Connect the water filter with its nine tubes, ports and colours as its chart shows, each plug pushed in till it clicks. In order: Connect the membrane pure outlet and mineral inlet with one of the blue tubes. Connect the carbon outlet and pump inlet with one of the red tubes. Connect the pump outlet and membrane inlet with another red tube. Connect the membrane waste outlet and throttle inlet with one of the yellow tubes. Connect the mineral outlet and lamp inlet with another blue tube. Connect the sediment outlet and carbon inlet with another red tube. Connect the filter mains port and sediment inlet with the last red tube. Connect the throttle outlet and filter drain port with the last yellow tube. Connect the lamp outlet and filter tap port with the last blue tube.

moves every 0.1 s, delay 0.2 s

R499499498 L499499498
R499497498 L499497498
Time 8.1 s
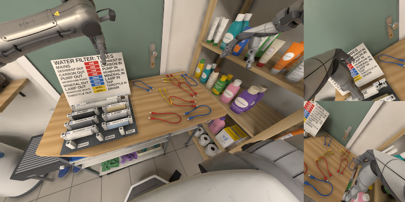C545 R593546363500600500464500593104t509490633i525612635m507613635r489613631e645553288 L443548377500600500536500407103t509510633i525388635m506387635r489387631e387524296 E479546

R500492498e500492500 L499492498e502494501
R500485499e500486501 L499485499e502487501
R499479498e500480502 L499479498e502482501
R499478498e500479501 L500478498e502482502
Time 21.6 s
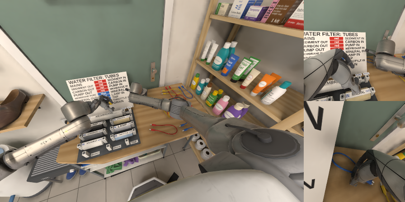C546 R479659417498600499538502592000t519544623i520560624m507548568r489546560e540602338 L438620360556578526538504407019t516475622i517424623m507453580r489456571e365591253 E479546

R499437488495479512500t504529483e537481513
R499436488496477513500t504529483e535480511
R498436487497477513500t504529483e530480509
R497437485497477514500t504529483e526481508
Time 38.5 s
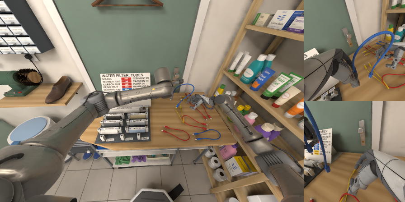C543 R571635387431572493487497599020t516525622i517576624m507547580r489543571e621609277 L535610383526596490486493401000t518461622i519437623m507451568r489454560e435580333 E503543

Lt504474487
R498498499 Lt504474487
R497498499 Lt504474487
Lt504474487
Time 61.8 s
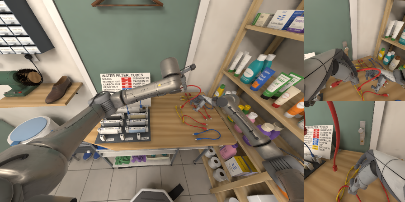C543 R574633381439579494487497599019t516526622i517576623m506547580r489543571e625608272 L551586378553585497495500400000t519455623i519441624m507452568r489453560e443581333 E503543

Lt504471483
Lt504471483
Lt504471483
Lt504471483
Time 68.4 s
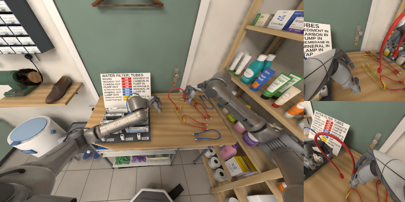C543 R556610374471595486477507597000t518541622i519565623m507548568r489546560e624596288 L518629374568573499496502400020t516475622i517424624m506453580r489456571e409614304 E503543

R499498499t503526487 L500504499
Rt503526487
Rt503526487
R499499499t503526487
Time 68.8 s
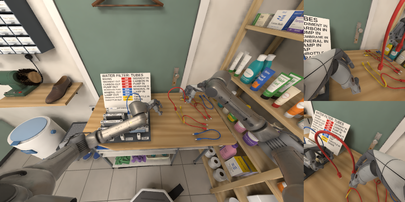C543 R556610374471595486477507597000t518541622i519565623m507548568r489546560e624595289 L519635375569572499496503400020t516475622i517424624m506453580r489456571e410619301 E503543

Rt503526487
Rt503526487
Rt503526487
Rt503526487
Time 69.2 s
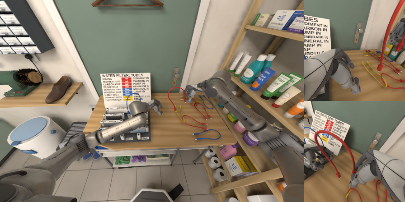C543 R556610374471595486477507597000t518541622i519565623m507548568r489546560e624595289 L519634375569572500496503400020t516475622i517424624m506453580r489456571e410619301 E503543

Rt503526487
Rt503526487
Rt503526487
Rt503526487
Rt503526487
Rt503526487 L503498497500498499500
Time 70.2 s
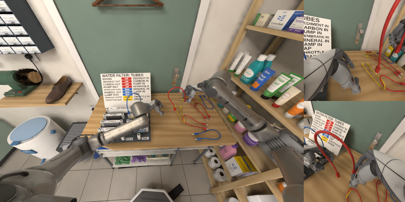C543 R556610374471595486477507597000t518541622i519565623m507548568r489546560e624595289 L522633373571571504503503400020t516475622i517424624m506453580r489456571e414621299 E503543

Rt503526487 L536490496500492496500e542508498
Rt503526487 L527492500500496498500e529499506
Rt503526487 L517494501e515495509
Rt503526487 L509496500e506495509
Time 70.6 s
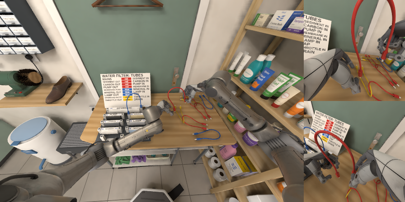C543 R556610374471595486477507597000t518541622i519565623m507548568r489546560e623595289 L537630372574566514517502402020t516475622i517424624m506453580r489456571e431629295 E503543

Rt503526487 Le502497506
Rt503526487
Rt503526487 L499498499
Rt503526487
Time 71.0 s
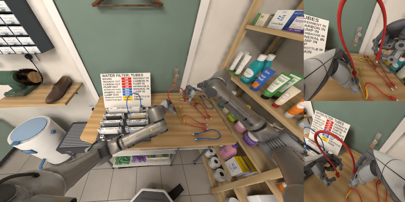C543 R556610374471595486477507597000t518541622i519565623m507548568r489546560e624595289 L541628372574565515518502402020t516475622i517424624m506453580r489456571e436627297 E503543

Rt503526487
Rt503526487
Rt503526487 L498499499t500497500i500504500
Rt503526487 L497500499t501495500i501505500
Rt503526487 Li501506500
Rt503526487 Lt501495500i501506500
Rt503526487 Lt501495500i501506500
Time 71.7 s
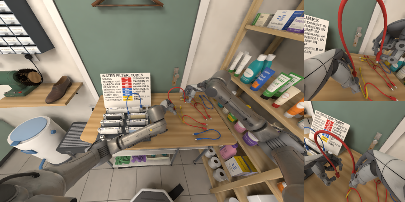C543 R556610374471595486477507597000t518541622i519565623m507548568r489546560e624595289 L540629372574565515518502402016t516472622i517427624m506453580r489456571e435627297 E503543

Rt503526487 Lt501495500i501506500
Rt503526487 Lt501495500i500506500
Rt503526487 Lt501495500i500506500
Rt503526487 Lt501495500i500506499
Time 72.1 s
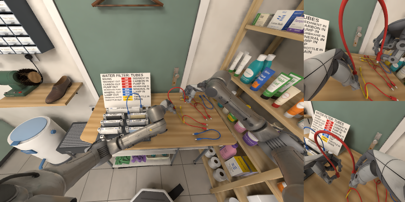C543 R556610374471595486477507597000t518541622i519565623m507548568r489546560e624595289 L540629372574565515518502402006t517466622i519434624m506453580r489456571e435627297 E503543

Rt503526487 Lt500496499i501505497
Rt503526487 Lt501486494i503515491m500500498r500500497
Rt503526487 Lt502477489i505523485m500500496
Rt503526487 Lt503474488i505525484r500500497
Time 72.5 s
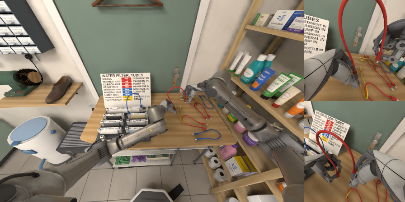C543 R556610374471595486477507597000t518541622i519565623m507548568r489546560e624595289 L540629372574565515518502402002t517463623i519437625m506453580r489456571e435627297 E503543

Rt503526487 Lt503473488m500500497r500500497
Rt503526487 Lt503473487m500500497r500500497
Rt503526487 Lt503474487m500500497r500500497
Rt503526487 Lt503474488m500500497r500499497
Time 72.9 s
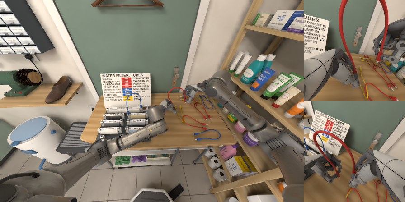C543 R556610374471595486477507597000t518541622i519565623m507548568r489546560e624595289 L540629372574565515518502402000t518462622i519438623m506453576r489456567e435627297 E503543

Rt503526487 Lt503474488m500500497r500499497
R496493499t503526487 L494493499500501500500t503474488m500500497r500499497
R490482498t503526487 L483481499500502501500t503474487m500500497r500499497
R476475497500500501500t503526487 L471467500500503503500t503474487m500499498
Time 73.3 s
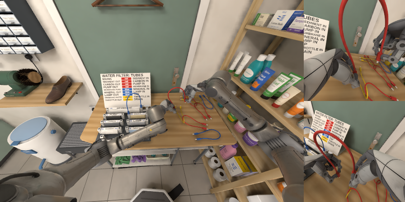C543 R555610374471595486477507597000t518541622i519565623m507548568r489546560e624595289 L540629372574565515518502402000t518462622i519438623m507453571r489455563e435627297 E503543

R456477494500500502500t503526487 L459456501500505504500t503474487r500499499e463475522
R440484493500500503500t503526487 L450451502500506504500t503474487m500498499e453468524
R433491493500500504500t503526487 L443454502500507504500t503474487e446464519
R433497493499500505500t503526487 L438462502500507504500t503474487e441465510
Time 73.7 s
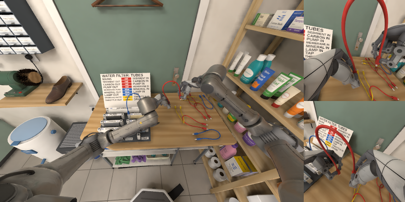C543 R542601373469594486477506597000t518541622i519565623m507548568r489546560e619593295 L527614372572568511513503401001t518462622i519438623m507452569r489454560e425622303 E503543

R434499492500500505500t503526487 L433473502500507505500t503474487e436465499
R434499491500501505500t503526487 L430484502500507505500t503474487e434466488
R434499491500501505500t503526487 L428491502499507504500t503474487
R434499492500500505500t503526487 L427496503499507503500t503474487
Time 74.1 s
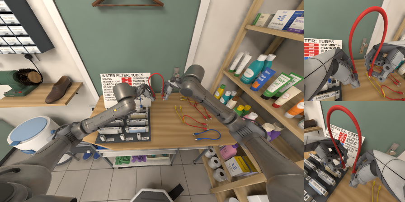C543 R515600370463592486477506597000t518541622i519565623m507548568r489546560e604597305 L501601373569573505503504400001t518462622i519438623m507451568r489454560e401608306 E503543

R434500492500500504500t503526487 L427498503499506503500t503474487
R435500492500501504500t503526487 L428499503499506504500t503474487
R435500492500501505500t503526487 L429498502500507504500t503474487
R436501492500500505500t503526487e457496510 L431501502500507503500t503474488
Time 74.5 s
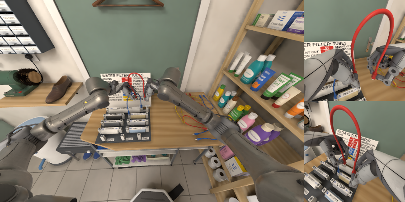C543 R486600367457589485477505597000t518541622i519565623m507548568r489546560e584600312 L471600375565576498494503400001t518462622i520438623m507451568r489454560e376594295 E503543

R437503492501500505500t503526487e470480516 L432507503499506503500t503474488
R442511493501501505500t503526487e479473517 L435516503499506503500t503474488
R450526495500501505500t503526487e477490507 L441526503499507503500t503474487
R463541496t503526487e477513493 L447537502499507503500t503474487
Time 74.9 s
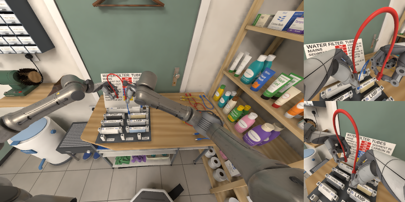C543 R459601364452586485477504597000t518541622i519565623m507548568r489546560e567597318 L441603376561579492484502401001t518462622i520439623m507451568r489454560e359577282 E503543

R479553497t503526487e485527484 L454545501499506503500t503474487
R493557498501501502500t503526487e494529481 L460548501499506503500t503474487
R500556499t503526487 L466550500499506503500t503474487i505524485
R502549499t503526487 L474546500499505503500t503474487
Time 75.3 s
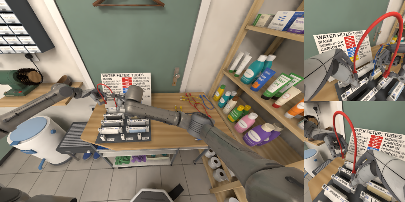C543 R445619363449585485477504597000t518541622i519565623m507548568r489546560e558598317 L419619377558580485475500403001t518462622i520438623m507451568r489454560e356575276 E503543

R502539499500500501500t503526487 L485539499t503473487
R503528499t503526487 L494530499t503473487
R503518499t503526487 L500520499t503473487
R502510499t503526487 L501510499t503474487
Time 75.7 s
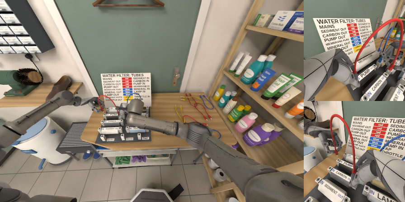C543 R444638363448584485477504597000t518541622i519565623m507548568r489546560e557609310 L409638377555581481469498405001t518462622i519438623m507451568r489454560e360584277 E503543

Rt503526487 L502503499t503474487
Rt503526487 Lt503473487
Rt503526487 L501498499t503473487
Rt503526487 Lt503473487
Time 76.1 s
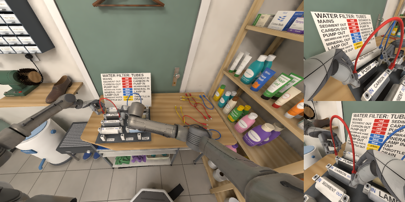C543 R444642363448584485478504597000t518541622i519565623m507548568r489546560e557611308 L409643378555582481470498405001t518462622i519438623m507451568r489454560e361587277 E503543

Rt503526487 Lt503473487
Rt503526487 Lt503473487
R503499499t503526487 L502498498t503473487
Rt503526487 L503497498t503473487
Rt503526487 Lt503473487
Rt503526487 Lt503473487
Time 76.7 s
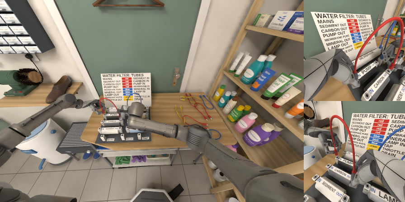C543 R444642363448584485478504597000t518541622i519565623m507548568r489546560e557611308 L409643378555582481470498405001t518462622i519438623m507451568r489454560e361587277 E503543

Rt503526487 L501499499t503473487
Rt503526487 Lt503473487
Rt503526487 Lt503473487
Rt503526487 Lt503473487
R502498498t503526487 Lt503473487
Rt503526487 Lt503473487
R502500498t503526487 L501500499t503473487
R502502498t503526487 L500501500t503473487
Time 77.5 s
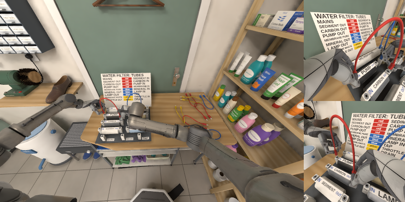C543 R445642363448584485478504597000t518541622i519565623m507548568r489546560e558611308 L409642377555582481470498405001t518462622i519438623m507451568r489454560e361587277 E503543

R502503498t503526487 L500502500t503473487
R502503499t503526487 L500503500t503473487
R501503499t503526487 L501504499t502473487
R501503499t503526487 L501503499t502473487
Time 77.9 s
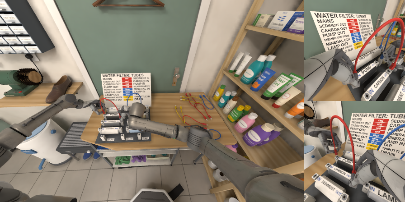C543 R445643363448584485478504597000t518541622i519565623m507548568r489546560e558612307 L409643378555582481470498405001t518462622i519438623m507451568r489454560e362587277 E503543

R501503499t503526487e499498502 L501504498t502473487
R501504499t503526487 L501506498t502473487
R501499500t503526487 L501499499t502473487
Rt503526487i505474484 Lt502473487
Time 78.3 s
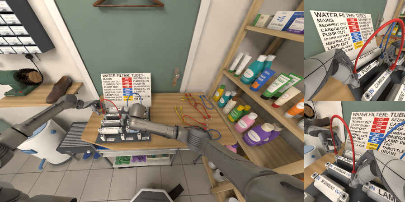C543 R445645363448584485478503597000t518541622i519565623m507548568r489546560e558612308 L409644378555582481470499405001t518462622i519438623m507451568r489454560e362588278 E503543

Rt503526487 Lt502473487
Rt503526487 Lt502473487
Rt503526487 Lt502473487
Rt503526487 Lt502473487
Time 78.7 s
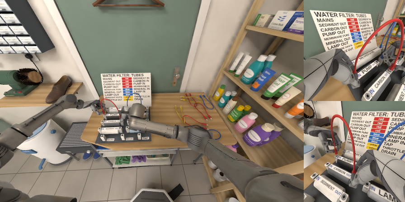C543 R445645363448584485478504597000t518541622i519565623m507548568r489546560e558612307 L409644378555582481470498405001t518462622i519438623m507451568r489454560e362588278 E503543

Rt503526487 Lt502473487
Rt503526487 Lt502473487
Rt503526487 Lt502473487
Rt503526487 Lt502473487
Rt503526487 Lt502473487
Rt503526487 Lt502473487
Rt503526487 Lt502473487i505524485
Rt503526487 Lt502473487
Rt503526487 Lt502473487
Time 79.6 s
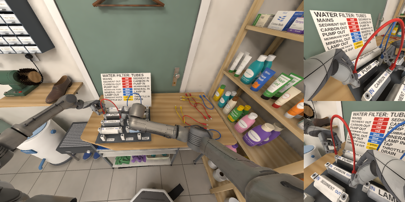C543 R445645363448584485478504597000t518541622i519565623m507548568r489546560e558612308 L409644378555582481470498405001t518462622i519438623m507451568r489454560e362588278 E503543

Rt503526487 Lt503473487
Rt503526487 L501499499t503473487
Rt503526487 Lt503473487
Rt503526487 Lt503473487
Rt503526487 Lt503473487
Rt502526487 Lt503473487
Rt502526487 Lt503473487
Rt502526487 Lt503473487
Rt502526487 Lt503473487
Rt502526487 Lt503473487
R501500498t502526487 L501497498t503473487
R501502498t502526487 L501496498t503473487
R501503498t502526487 L501496498t503473487
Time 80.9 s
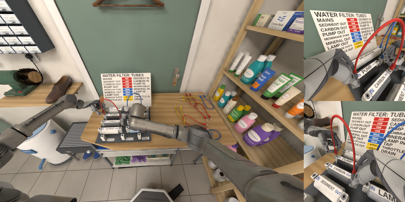C543 R445645363448584485478504597000t518541622i519565623m507548568r489546560e558612308 L409644378554582481470498405001t518462622i519438623m507451568r489454560e362588278 E503543

R502503498t502526487 L501498497t503473487
Rt502526487 L501500498t503473487
Rt502526487 L502501499t503473486
Rt502526487 L502502499t503473486
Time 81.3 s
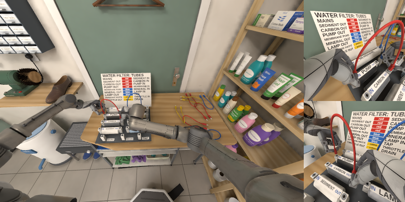C543 R445645363448584485478503597000t518541622i519565623m507548568r489546560e558612307 L409644377554582481470498405001t518462622i519438624m507451568r489454560e361587277 E503543

Rt502526487 L501503499t503473486
Rt502526487 L501503498t503473486
Rt502526487 L501503499t503473486
R501501499t502526487 Lt503474487
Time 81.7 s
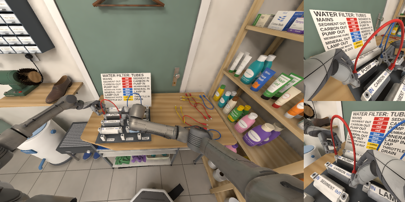C543 R445645363448584485478503597000t518541622i519565623m507548568r489546560e558612307 L409645377555582481470498405001t518462622i519438624m507451568r489454560e362588277 E503543

Rt502526487 Lt502473487
Rt502526487 Lt502473487
Rt502526487 Lt503473487
Rt502526487 Lt503473486
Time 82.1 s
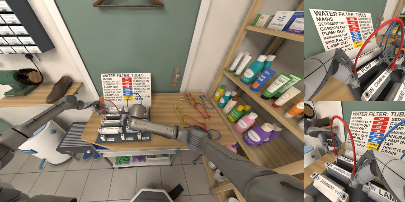C543 R445645363448584485478503597000t518541622i519565623m507548568r489546560e558612307 L409645378555582481470498405001t518462622i520438624m507451568r489454560e362589278 E503543

Rt502526487 Lt503473486
Rt502526487 Lt503473487
Rt502526487 Lt503473487
R502503498t502526487 L501503498t503473487
R502506498t502526487 L501505498t503473487
R501508499t502526487 L501507499t503473486
R501508498t502526487 L501507499t503473487
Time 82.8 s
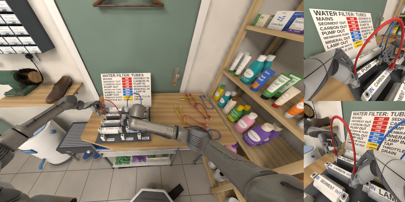C543 R445646363448584485478503597000t518541622i519565623m507548568r489546560e558612307 L409646378555582481470498405001t518462622i520438624m507451568r489454560e362589278 E503543

R501509498t502526487 L501509499t502473487
R501511499t501526487 L501511499t502474487
Rt501526487 Lt502474487i504524486
Rt503526488 Lt502474487
